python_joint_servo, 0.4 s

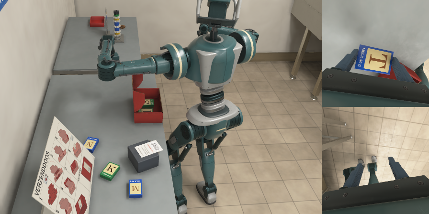R joints 65 51 -68 108 77 -98 53, 433 -234 913, -2 -1 -100, 0 -100 1, 65. L joints 88 85 -88 109 89 -90 24, 381 433 963, 1 1 -100, -1 -100 -1, 85. Torso joints 394. Base. Camera -1179 937 1985, 69 -38 -61, -45 -89 4
right.servo_j([1.142, 0.892, -1.183, 1.890, 1.339, -1.716, 0.934])
right.gripper.move(0.065)
left.servo_j([1.536, 1.479, -1.529, 1.904, 1.557, -1.578, 0.413])
left.gripper.move(0.085)
torso.move(0.394)
base.move(0.000, 0.000, 0.000)

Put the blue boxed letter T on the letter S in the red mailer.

right.servo_j([1.142, 0.892, -1.182, 1.890, 1.339, -1.716, 0.935])
left.servo_j([1.536, 1.481, -1.529, 1.905, 1.557, -1.575, 0.414])
left.gripper.move(0.083)
base.move(0.000, -0.002, 0.027)
